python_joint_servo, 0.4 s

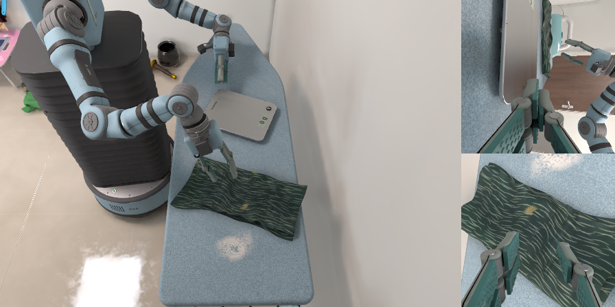R joints 33 62 83 41 -96 79, 428 -595 976, 34 -33 -88, -94 -4 -34, 45. L joints 64 -21 8 72 -74 -16, 472 -200 941, -14 -97 -22, -7 -21 98, 0. Torso joints 310. Camera 379 -1061 1735, 8 56 -82, 99 -14 1
right.servo_j([0.574, 1.074, 1.450, 0.719, -1.679, 1.376])
right.gripper.move(0.045)
left.servo_j([1.117, -0.363, 0.148, 1.254, -1.295, -0.273])
left.gripper.move(0.000)
torso.move(0.310)

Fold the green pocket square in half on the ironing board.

right.servo_j([0.454, 1.230, 1.457, 0.993, -1.738, 1.169])
right.gripper.move(0.056)
left.servo_j([1.101, -0.363, 0.182, 1.243, -1.301, -0.255])
